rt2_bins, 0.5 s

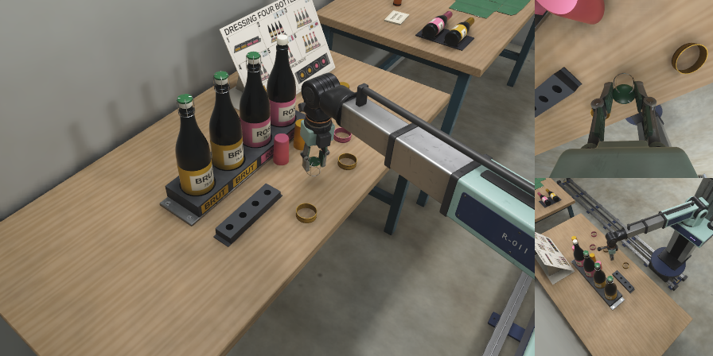R 734 -211 71, 0 0 -100, -51 -86 0, 34. Camera 263 581 911, 44 -56 -70, -78 -62 0

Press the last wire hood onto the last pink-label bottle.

0 143 119 218 129 128 157 190
